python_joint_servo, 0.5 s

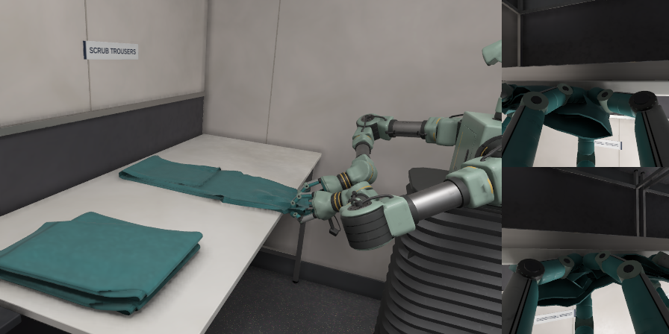R joints 84 29 -117 121 26 -82 68, 558 -47 803, 81 30 -50, -6 90 43, 4, tips 0 -13 145, 8 1 145, -9 3 146. L joints 66 33 -97 122 27 -91 56, 557 60 804, 85 -23 -47, -1 90 -44, 4, tips 0 12 143, 9 -2 141, -9 -4 142. Torso joints 266. Base. Camera 361 1161 1299, 29 -91 -31, -94 -33 8
right.servo_j([1.459, 0.506, -2.050, 2.113, 0.458, -1.426, 1.187])
right.gripper.move(0.004)
right.move_thumb(0.000, -0.013, 0.145)
right.move_index(0.008, 0.001, 0.145)
right.move_middle(-0.009, 0.003, 0.146)
left.servo_j([1.153, 0.575, -1.686, 2.135, 0.466, -1.583, 0.969])
left.gripper.move(0.004)
left.move_thumb(0.000, 0.012, 0.143)
left.move_index(0.009, -0.002, 0.141)
left.move_middle(-0.009, -0.004, 0.142)
torso.move(0.266)
base.move(0.000, 0.000, 0.000)

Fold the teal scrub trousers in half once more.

right.servo_j([1.542, 0.515, -2.035, 2.165, 0.624, -1.397, 1.152])
right.gripper.move(0.039)
right.move_thumb(0.000, 0.016, 0.125)
right.move_index(-0.029, -0.017, 0.109)
right.move_middle(0.030, -0.017, 0.109)
left.servo_j([1.208, 0.584, -1.648, 2.190, 0.652, -1.619, 0.959])
left.gripper.move(0.022)
left.move_thumb(0.000, -0.011, 0.127)
left.move_index(-0.020, 0.012, 0.117)
left.move_middle(0.021, 0.012, 0.117)
